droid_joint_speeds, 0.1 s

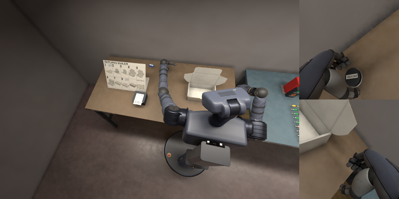R joints 12 27 7 128 41 -102 -4, 455 -274 977, 0 0 -100, 93 37 0, 47, tips 15 16 124, 21 78 125, 4 78 125, -13 78 122, -27 80 109. L joints 50 19 -7 47 23 -60 -9, 732 368 869, 0 0 -100, -100 0 0, 64, tips 15 -8 125, 21 -87 125, 4 -87 126, -12 -88 121, -27 -90 109. Torso joints 732. Base. Camera -222 221 2022, 42 19 -89, 23 -97 -10

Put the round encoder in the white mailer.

[0.00, 0.00, 0.00, 0.00, 0.00, 0.00, 0.00, 0.51, 0.000, 0.000, 0.000, 0.000, 0.000, 0.000, 0.000, 0.000, 0.000, 0.000, 0.000, 0.000, 0.000, 0.000, 0.000, -0.01, -0.01, 0.00, -0.11, 0.02, 0.11, -0.05, 0.32, 0.000, 0.000, 0.000, 0.000, 0.000, 0.000, 0.000, 0.000, 0.000, 0.000, 0.000, 0.000, 0.000, 0.000, 0.000, 0.000, 0.000, 0.000, 0.00]
